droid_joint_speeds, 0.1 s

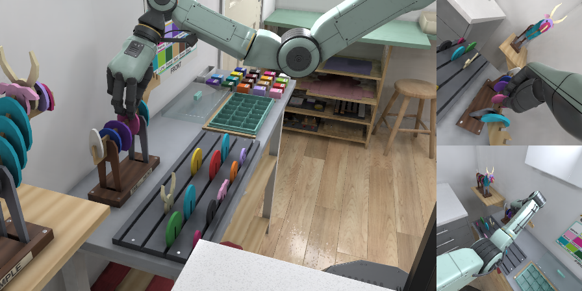R joints -7 45 68 36 -91 -74, 757 204 169, 20 3 -98, 9 99 5, 1, tips 20 45 149, 31 65 150, 9 66 150, -13 51 67. Torso joints 659. Base. Camera 343 1002 580, 21 -84 -50, -97 -26 3

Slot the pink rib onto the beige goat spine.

[0.00, -0.01, -0.03, 0.00, 0.03, -0.02, 1.00, 0.000, 0.000, 0.000, 0.000, 0.000, 0.000, 0.000, 0.000, 0.000, 0.000, 0.000, 0.000, 0.000, 0.000, 0.000, 0.00]
